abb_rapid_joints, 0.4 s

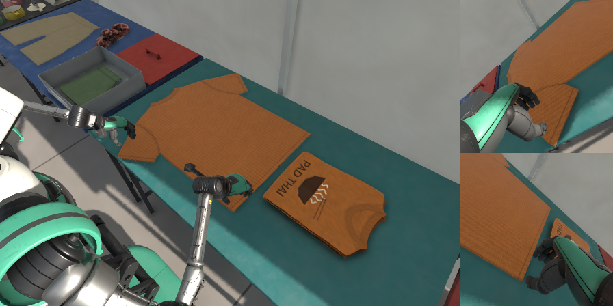R joints 19 44 -20 117 28 -77 33, 495 -241 76, 0 -1 -100, 100 1 0, 41, tips 15 19 124, 21 75 125, 4 75 125, -12 76 122, -28 77 109. L joints 49 84 -67 138 34 -60 69, 394 251 82, 0 0 -100, -100 -2 0, 41, tips 15 -19 124, 21 -75 125, 4 -75 125, -12 -76 122, -27 -78 109. Torso joints 273. Base. Camera 154 -598 902, 44 46 -77, 68 -73 -5
T_ROB_R: MoveAbsJ [19.3,43.9,-20.4,117.0,28.3,-77.4,32.8], vmax, fine, tool0;
T_ROB_R: g_MoveTo 41.2;
T_ROB_R: Set_thumb [14.8,18.9,124.2];
T_ROB_R: Set_index [21.0,75.0,125.0];
T_ROB_R: Set_middle [4.1,75.2,125.1];
T_ROB_R: Set_ring [-12.4,76.0,121.8];
T_ROB_R: Set_little [-27.6,77.4,109.0];
T_ROB_L: MoveAbsJ [48.6,84.0,-67.4,137.6,33.6,-59.9,69.3], vmax, fine, tool0;
T_ROB_L: g_MoveTo 40.9;
T_ROB_L: Set_thumb [14.6,-19.1,124.2];
T_ROB_L: Set_index [20.9,-75.0,125.0];
T_ROB_L: Set_middle [4.2,-75.1,125.1];
T_ROB_L: Set_ring [-12.4,-75.9,121.7];
T_ROB_L: Set_little [-27.2,-77.8,109.1];
Set_torso [273.4];
Set_base [0.0,0.0,0.0];

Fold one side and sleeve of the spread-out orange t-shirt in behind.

T_ROB_R: MoveAbsJ [19.2,41.5,-23.0,113.9,24.9,-74.4,33.1], vmax, fine, tool0;
T_ROB_R: g_MoveTo 41.3;
T_ROB_R: Set_thumb [15.0,19.1,124.2];
T_ROB_R: Set_index [20.9,74.6,125.1];
T_ROB_R: Set_middle [4.1,75.4,125.2];
T_ROB_R: Set_ring [-12.5,76.0,121.7];
T_ROB_R: Set_little [-27.6,78.0,108.7];
T_ROB_L: MoveAbsJ [44.5,85.9,-70.1,136.3,27.2,-54.7,72.4], vmax, fine, tool0;
T_ROB_L: Set_thumb [14.7,-18.8,124.3];
T_ROB_L: Set_index [20.9,-74.2,125.1];
T_ROB_L: Set_middle [4.1,-75.3,125.1];
T_ROB_L: Set_little [-27.2,-77.7,109.1];
